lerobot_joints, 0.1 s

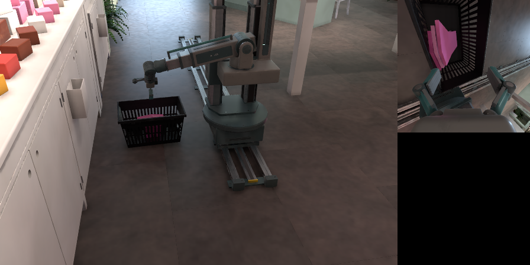R joints 89 78 49 58 -28 -79 4, -49 -560 396, -47 -2 -88, -88 -3 47, 96. Torso joints 223. Base. Camera 1979 -591 1383, -83 14 -54, 17 99 0
{"j1.pos": 89.3, "j2.pos": 78.2, "j3.pos": 49.4, "j4.pos": 58.3, "j5.pos": -28.4, "j6.pos": -78.8, "j7.pos": 4.1, "grip.pos": 100, "t1.pos": 223.4, "forward.pos": 0.0, "left.pos": 0.0, "turn_left.pos": 0.0}

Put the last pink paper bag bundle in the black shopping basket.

{"done": true}
